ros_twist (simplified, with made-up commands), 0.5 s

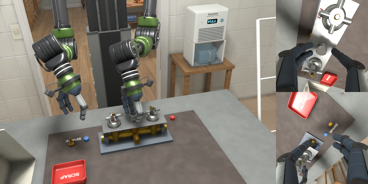R 577 -208 179, 0 0 -100, -76 -65 0, 55, tips 0 -37 145, 12 35 146, -12 35 147. L 578 -2 132, -7 -2 -100, 96 25 -7, 46, tips 0 33 146, 12 -31 147, -12 -30 146. Base. Camera 1346 -131 693, -84 17 -51, 22 98 -4

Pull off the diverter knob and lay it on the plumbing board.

right_twist: {linear: {x: 0.000, y: 0.000, z: 0.000}, angular: {x: 0.00, y: 0.00, z: 0.00}}
right_gripper: {position: 0.056}
right_thumb: {thumb_x: 0.000, thumb_y: 0.000, thumb_z: 0.000}
right_index: {index_x: 0.000, index_y: 0.000, index_z: 0.000}
right_middle: {middle_x: 0.000, middle_y: 0.000, middle_z: 0.000}
left_twist: {linear: {x: 0.001, y: -0.001, z: -0.003}, angular: {x: 0.00, y: 0.00, z: 0.00}}
left_gripper: {position: 0.029}
left_thumb: {thumb_x: 0.000, thumb_y: -0.024, thumb_z: 0.000}
left_index: {index_x: 0.000, index_y: 0.024, index_z: 0.000}
left_middle: {middle_x: 0.000, middle_y: 0.023, middle_z: 0.000}
cmd_vel: {linear: {x: 0.000, y: 0.000}, angular: {z: 0.000}}
